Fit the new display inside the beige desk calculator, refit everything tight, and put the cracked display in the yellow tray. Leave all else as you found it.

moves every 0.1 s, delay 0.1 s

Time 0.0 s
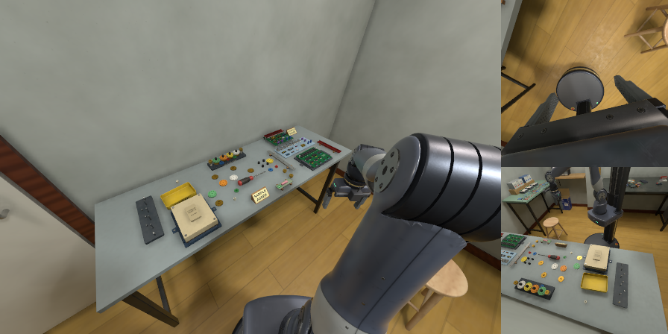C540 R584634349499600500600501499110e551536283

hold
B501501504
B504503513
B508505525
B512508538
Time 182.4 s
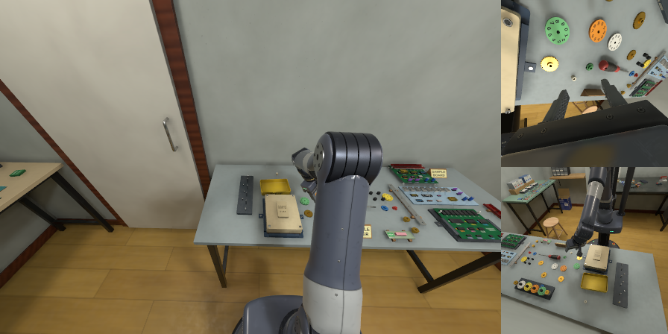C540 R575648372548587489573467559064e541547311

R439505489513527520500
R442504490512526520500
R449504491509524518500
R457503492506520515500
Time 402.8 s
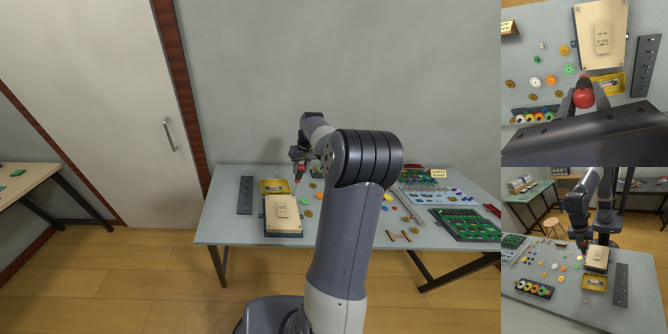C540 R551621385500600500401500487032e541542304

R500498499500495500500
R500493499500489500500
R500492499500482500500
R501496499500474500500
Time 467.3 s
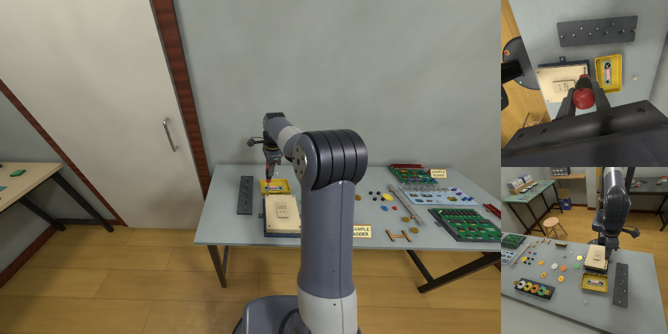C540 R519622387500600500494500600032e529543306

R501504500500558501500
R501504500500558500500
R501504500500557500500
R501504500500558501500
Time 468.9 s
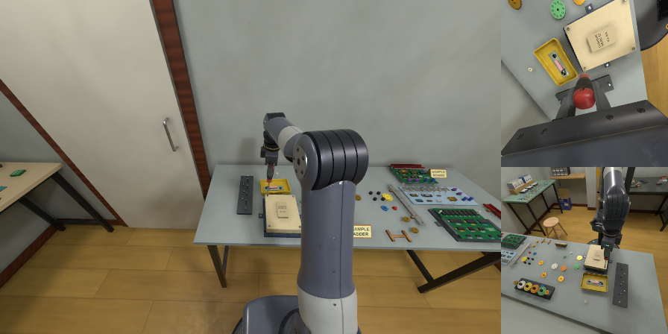C540 R519622387500600501475501403032e529543306

R500503499500557501500
R500503499500554501500
R500503499500534500500
R500503500500513500500
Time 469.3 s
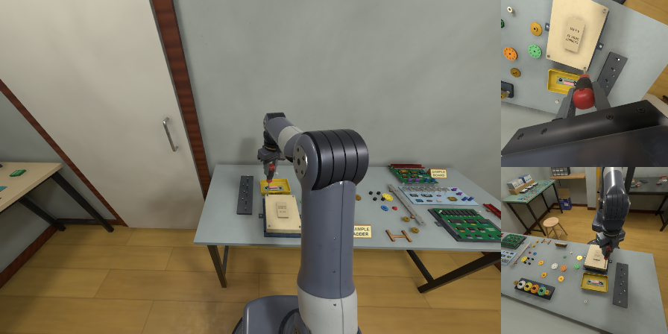C540 R519622387500600500411500453032e529543306

hold
hold
R501498499500495500500
R501494499500489500500
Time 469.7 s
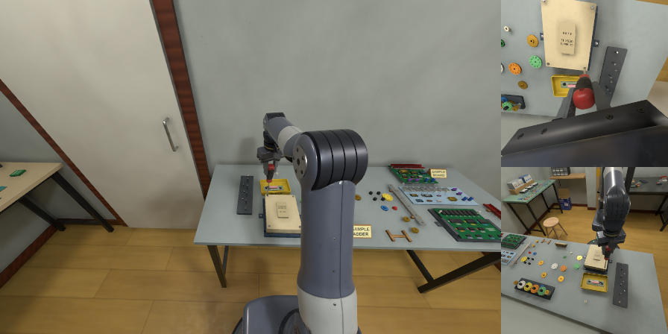C540 R519622387500600500407500464032e529543306

R501492500500482500500
R501495500500474500500
R501498499500461500500
R501499499500450500500
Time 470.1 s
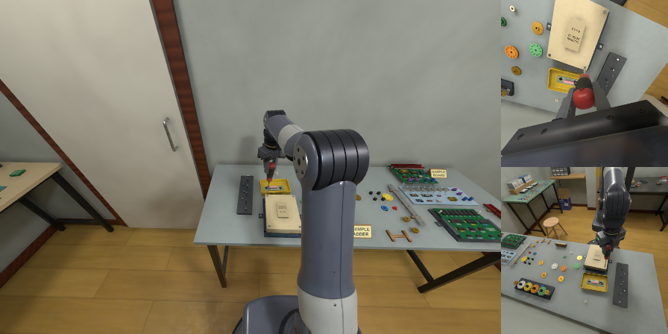C540 R519620387500600500421500439032e530543305

R500499499500444499500
R500499500500442499500
R500499500500443500500
R501499499500443500500
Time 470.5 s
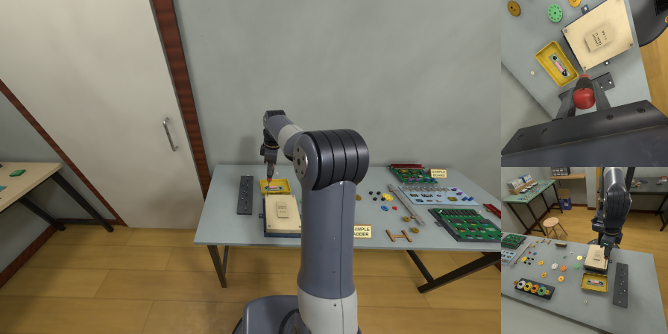C540 R519620387500600500489500401032e529543305

R501499499500443500500
R500499499500443499500
R500500499500443499500
R500499499500443499500
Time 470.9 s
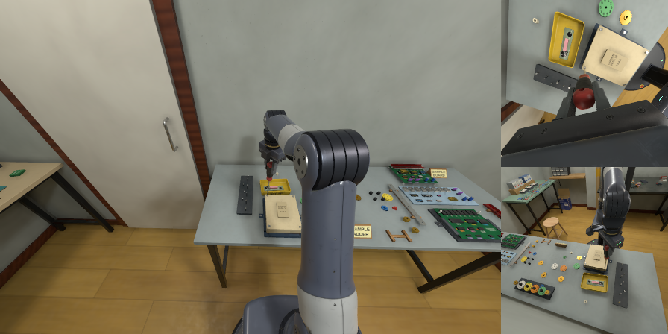C540 R519620387500600501569500428032e529543305

R500499499500443500500
R500499499500443500500
R501499499500443499500
R500499499500442499500
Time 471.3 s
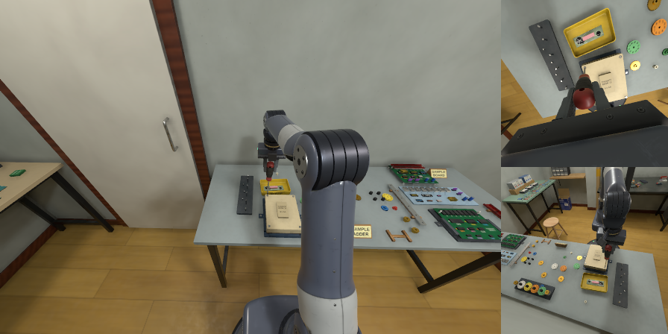C540 R519620387499600501600501506032e529543305

R500499499500442499500
R500499498500443499500
R501499498500443500500
R501499499500442500500
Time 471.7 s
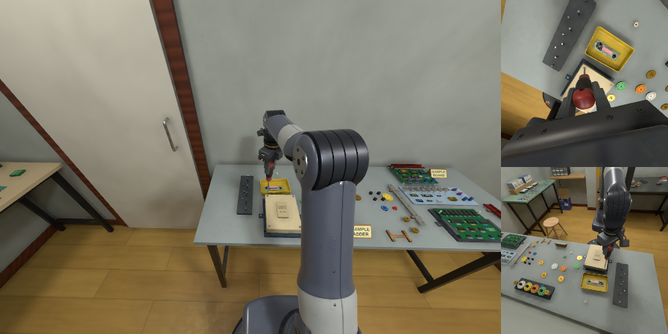C540 R519620387500600501560500580032e529543305

R501499499500443499500
R500500498500446499500
R500501498500458500500
R501503499500474500500
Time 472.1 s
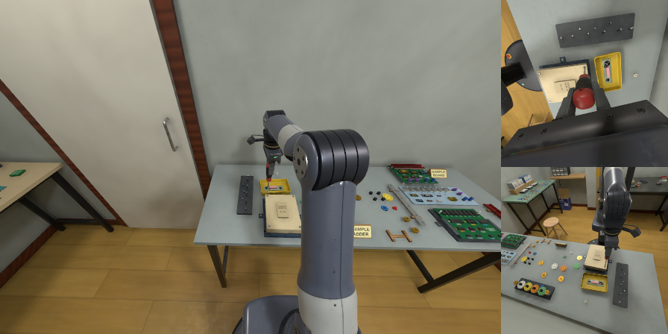C540 R519620387500600500478500598032e529543305

R501506499500490500500
R501507499500505500500
R501504499500527500500
R501504500500547500500
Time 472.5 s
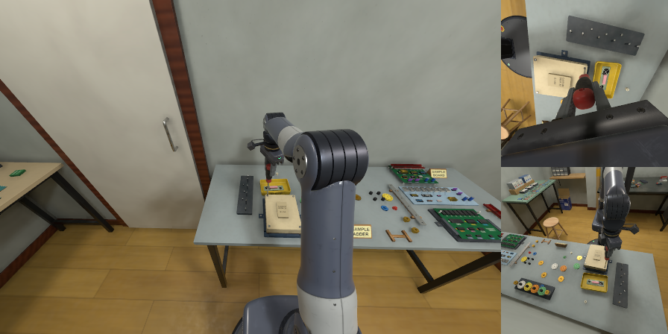C540 R519622387500600500460500592032e529543306

R501504500500556500500
R501504500500557500500
R501504500500557500500
R501504500500557500500
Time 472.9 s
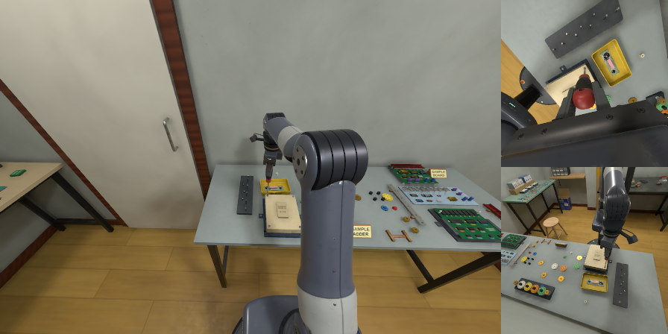C540 R519622387499600501535500594032e529543306

R501504500500557500500
R501504500500557501500
R501504499500557501500
R501504499500557501500
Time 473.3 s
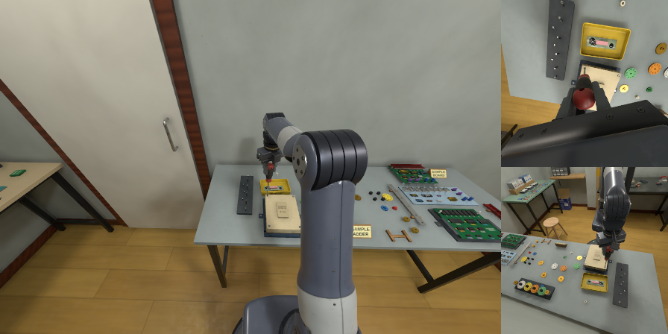C540 R519622387500600501593500536032e529543306

R501504499499558501500
R501503500499557501500
R501503499499558501500
R501503499500558501500
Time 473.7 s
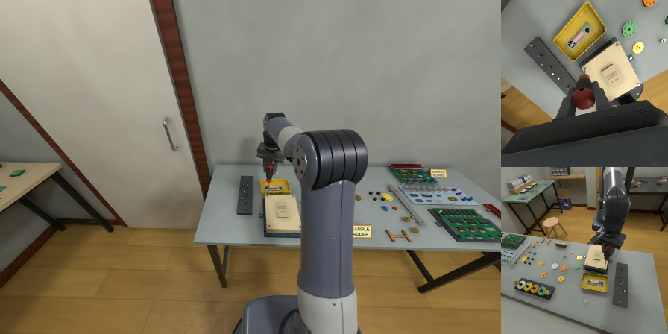C540 R519622387500600501588501453032e529543306

R501503499500559501500
R501503499500555501500
R500503499500535501500
R500503499500514500490
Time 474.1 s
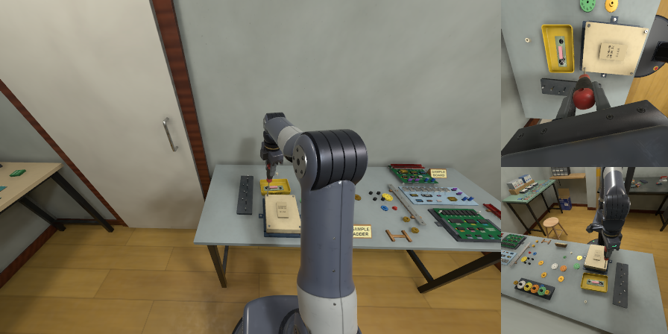C540 R519623387500600501526500403031e529543306

hold
hold
hold
hold
R501502499500497501500
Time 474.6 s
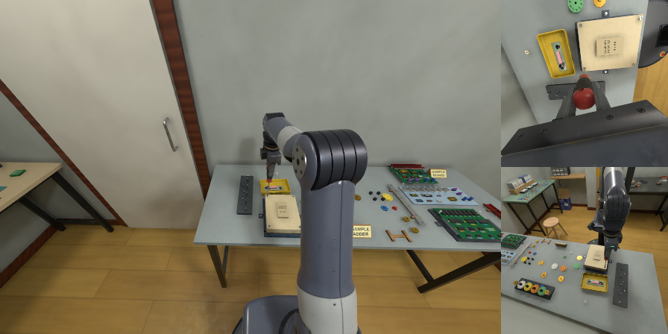C540 R519623387501600501516500401031e529543306

R501500499500493501500
R500497500500493500500
R500493499500494500500
R500487498500485500500
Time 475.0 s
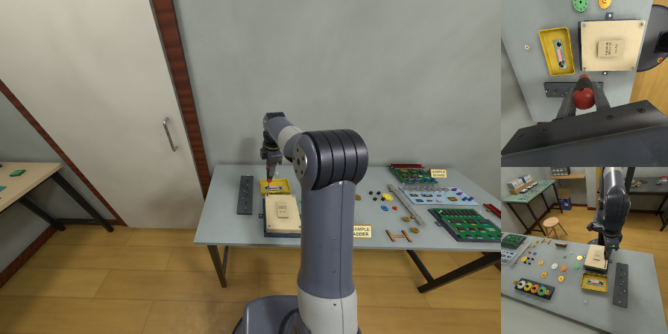C540 R519622387500600500524500403031e529543306

R501483496500473500500
R500483492499460500500
R500485488500451500500
R500490484500447500500
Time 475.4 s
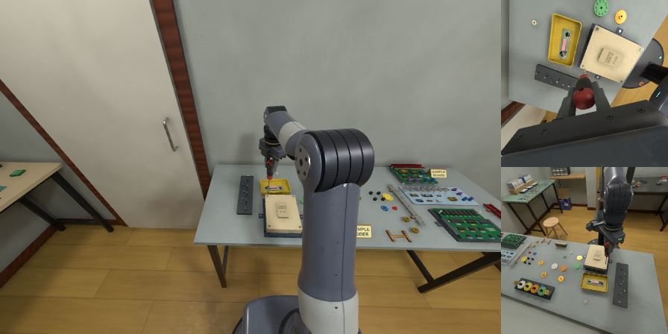C540 R519615385500600500566500425031e530542303

R499494481500447499500
R499497480500446499500
R500499479500446499500
R500500479499446500500
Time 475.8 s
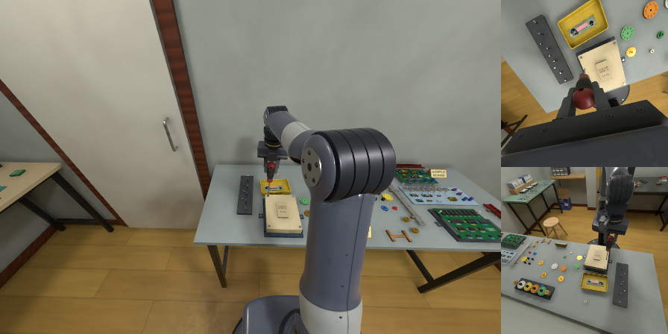C540 R518614377500600501600500497031e530538296

R499500479499446500500
R500501479500446499500
R500501479500447499500
R500501479500447500500
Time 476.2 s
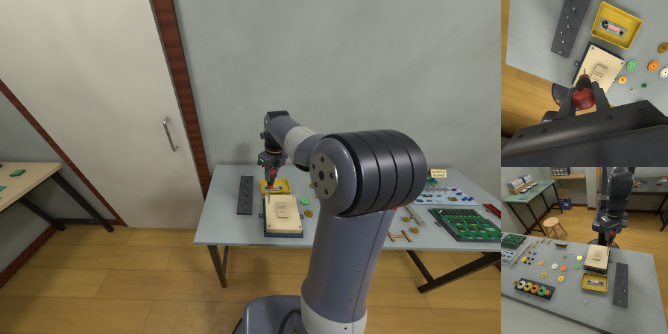C540 R518614368500600501571500571031e531534288

R500501480500446500500
R500501479500446499500
R500501479500446499500
R500501479499447499500
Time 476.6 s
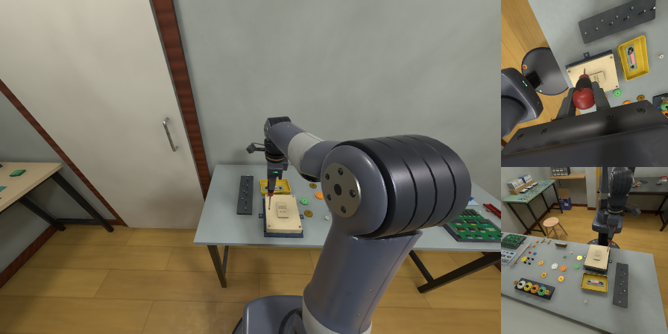C540 R517615359500600501496499600031e531532281

R501501480499447500500
R501501480500446500500
R501501480500447500500
R500501480500448499500
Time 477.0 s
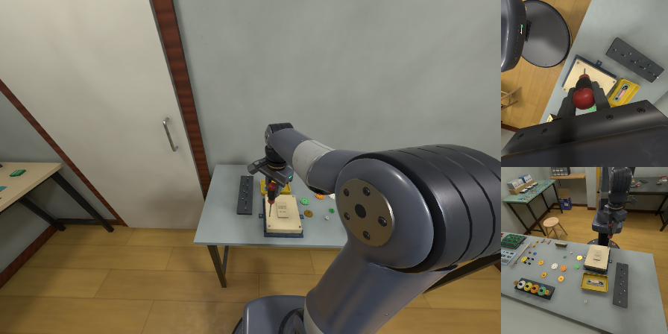C540 R517616350500600500425500566031e532530273

R500500482500453500500
R501500486500464500500
R501500492500478500500
R501500496500489500500
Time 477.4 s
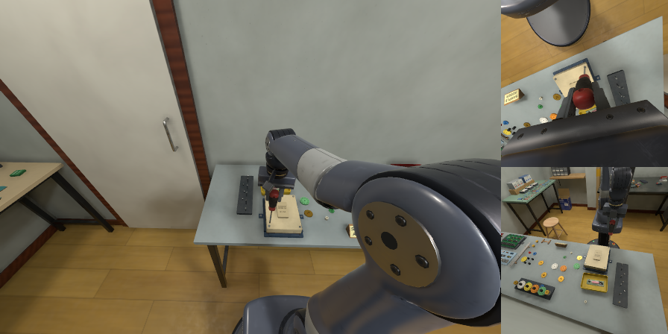C540 R517616344500600500400500510031e533529266

hold
hold
R500499500500500500500
R500500500
R500506502
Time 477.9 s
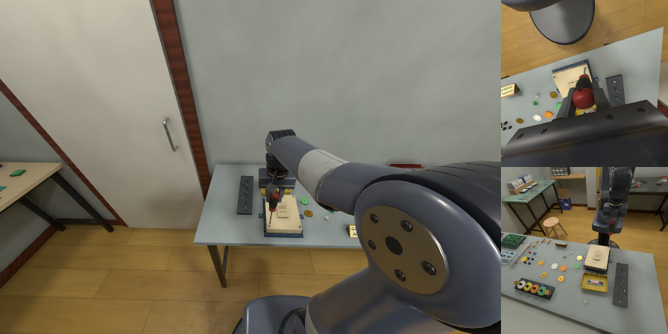C540 R517616343500600500400500504031e534529265

R500511504
R501511503
R501508500500501500500
R501506499500505500500
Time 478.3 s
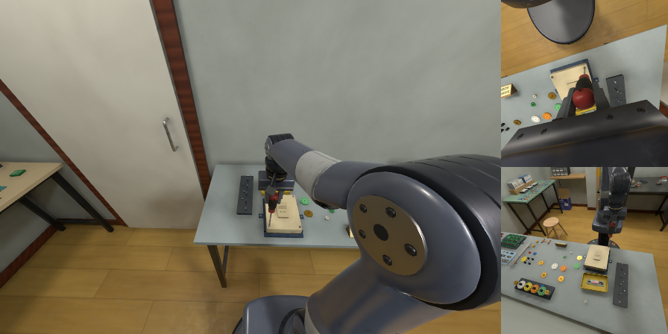C540 R517621344500600500400500504031e533529268

R500505499500513500500
R500503500500532500500
R499503500500549500500
R499503500500556500500
